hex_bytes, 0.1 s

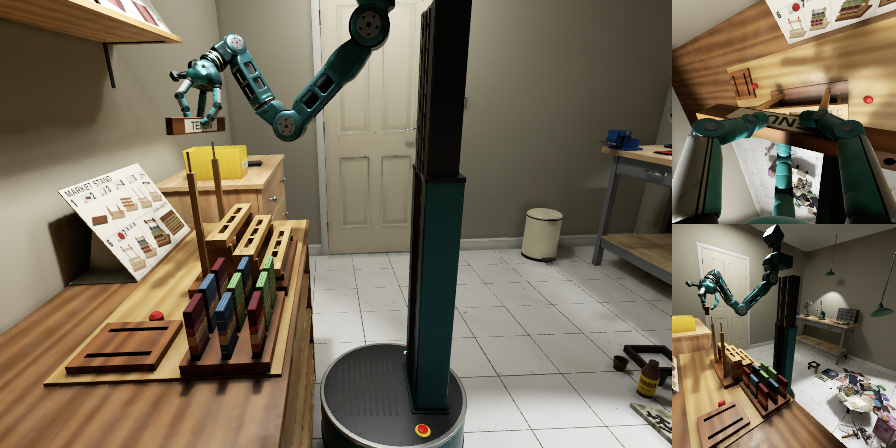R -370 51 1045, -14 92 -36, 63 37 69, 33, tips 0 -29 150, 25 15 154, -13 8 152. Base. Camera 472, -1 32 95, 100 3 0

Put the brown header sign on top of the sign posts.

75978F8397BB7B477AE10800800800800800800800800800800800800
